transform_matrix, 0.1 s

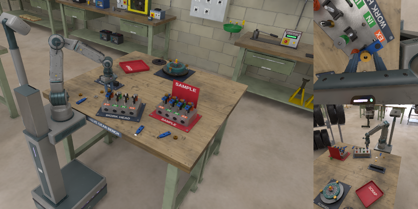R 364 -194 1137, -1 0 -100, -99 12 1, 39. Base. Camera -780 -1297 2050, 72 42 -55, 54 -84 6
matrix: -0.117 -0.993 -0.011 0.364 -0.993 0.117 0.001 -0.194 0.000 0.011 -1.000 1.137; gripper: 0.039
base: 0.000 0.000 0.000

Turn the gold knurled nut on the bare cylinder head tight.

matrix: 0.338 -0.941 -0.013 0.364 -0.941 -0.338 -0.001 -0.194 -0.003 0.012 -1.000 1.137
